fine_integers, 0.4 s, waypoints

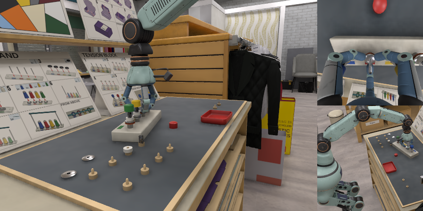R 613 -65 56, 0 1 -100, 22 97 1, 23, tips 0 -20 133, 16 10 133, -17 10 133. Base. Camera 228 502 221, 48 -85 -21, -87 -49 -4
61267,-6521,5551,-3523,-31213,-110,2329,0,-1987,13275,1649,960,13288,-1740,984,13258,0,0,0

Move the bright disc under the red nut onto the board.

61273,-6538,5564,-3497,-31244,-83,642,0,-1829,13111,1212,685,13042,-1282,802,13010,-18,6,1
